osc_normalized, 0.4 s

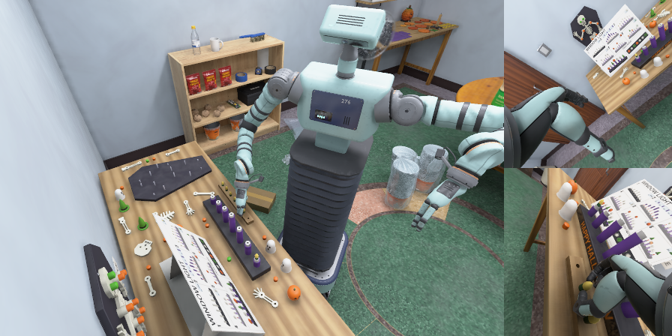R 373 -251 18, -1 0 -100, 97 26 -1, 11, tips 14 22 91, 15 54 92, 5 37 62. L 419 350 372, 0 0 -100, -91 42 0, 81, tips 13 10 103, 18 -89 104, 3 -90 105. Base. Camera 1057 179 957, -67 -37 -65, -47 88 -2

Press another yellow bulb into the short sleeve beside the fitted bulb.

[0.000, 0.000, -0.005, 0.000, 0.000, 0.000, 0.95, 0.000, 0.028, 0.000, 0.001, -0.039, 0.001, 0.000, 0.000, 0.000, 0.000, 0.000, 0.000, 0.000, 0.000, 0.000, -1.00, 0.000, 0.000, 0.000, 0.000, 0.000, 0.000, 0.000, 0.000, 0.000, 0.000, 0.000, 0.000]
